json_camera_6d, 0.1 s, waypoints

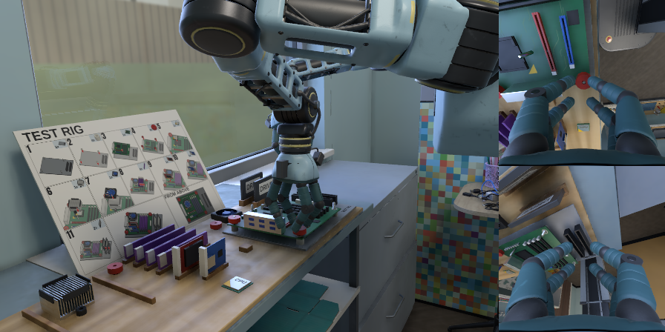R 124 -29 1062, 25 96 -11, 84 -16 52, 23, tips 19 -20 131, 19 19 131, -19 19 131, -19 -19 131. L 87 106 777, 1 99 16, 74 10 -66, 16, tips 18 16 131, 19 -17 132, -19 -19 132, -19 15 131. Base. Camera 342, -5 -97 -22
{"right": {"position": [0.124, -0.029, 1.062], "rotation": [-0.486, 0.223, 0.845, 0.836, -0.161, 0.524], "gripper": 0.023, "thumb": [0.019, -0.020, 0.131], "index": [0.019, 0.019, 0.131], "middle": [-0.019, 0.019, 0.131], "ring": [-0.019, -0.019, 0.131]}, "left": {"position": [0.087, 0.106, 0.777], "rotation": [0.672, -0.130, 0.729, 0.741, 0.102, -0.664], "gripper": 0.016, "thumb": [0.018, 0.016, 0.131], "index": [0.019, -0.017, 0.132], "middle": [-0.019, -0.019, 0.132], "ring": [-0.019, 0.015, 0.131]}, "base": [0.000, 0.000, 0.000]}

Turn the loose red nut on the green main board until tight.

{"right": {"position": [0.125, -0.030, 1.062], "rotation": [-0.479, 0.220, 0.850, 0.842, -0.159, 0.516], "gripper": 0.022, "thumb": [0.019, -0.020, 0.131], "index": [0.019, 0.019, 0.131], "middle": [-0.019, 0.019, 0.130], "ring": [-0.019, -0.018, 0.130]}, "left": {"position": [0.094, 0.106, 0.773], "rotation": [0.300, -0.154, 0.941, 0.953, 0.011, -0.302], "gripper": 0.016, "thumb": [0.019, 0.016, 0.131], "index": [0.019, -0.016, 0.131], "middle": [-0.019, -0.018, 0.131], "ring": [-0.019, 0.015, 0.131]}, "base": [0.000, 0.000, 0.001]}
